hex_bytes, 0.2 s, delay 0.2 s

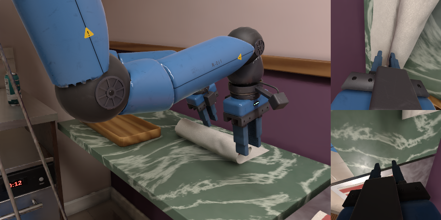R 189 258 603, 16 98 12, 77 -20 60, 34. L 151 303 920, 35 90 27, -71 44 -55, 23. Base. Camera 388, 0 28 96, 100 -1 0

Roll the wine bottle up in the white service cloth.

800800800800800800A2E80B9F573F7F57FF801B8E800800800
